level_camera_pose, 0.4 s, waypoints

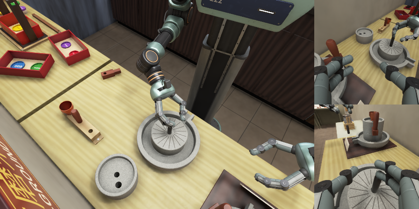R 87 548 328, 45 42 -79, -86 -4 -51, 31, tips 0 -24 145, 12 23 146, -12 25 147. L 288 479 155, -86 50 8, 9 0 100, 50, tips 0 34 146, 12 -33 147, -12 -33 147. Base. Camera 1491, 3 81 58, 100 -4 0
R522637332545542421414496449031t500500500i500500500m500500500 L572620289414550508509500600050t500500500i500500500m500500500 B500500500

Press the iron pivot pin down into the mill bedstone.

R522643333545543422414500450030m500499501 L572620288414551507509501600050t500501500i500499500
